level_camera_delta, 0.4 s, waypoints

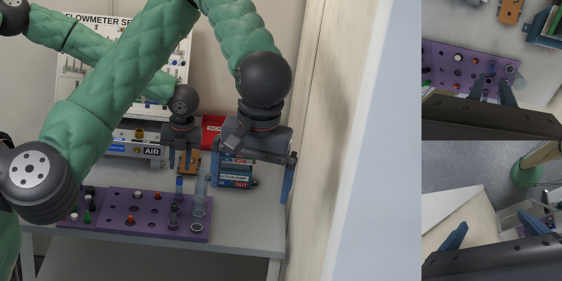R 115 708 958, 0 100 0, -96 0 28, 110. L -10 1133 1622, 0 100 0, 100 0 -8, 31. Base. Camera 1272, 4 54 84, 100 -7 0

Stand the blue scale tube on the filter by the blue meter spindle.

R499499500500500500500 L502521499500500499500 B500500500
